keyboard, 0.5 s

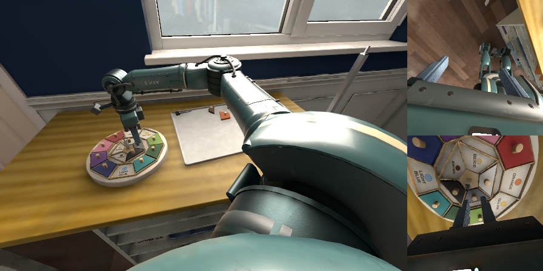R -247 379 438, 0 100 0, -46 0 89, 24. L -386 23 -179, 0 100 0, 61 0 79, 110. Base. Head -52 40. Camera 446, 0 64 77, 100 0 0

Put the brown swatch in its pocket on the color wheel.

R> d82 r33 w85 i2 q10 l3
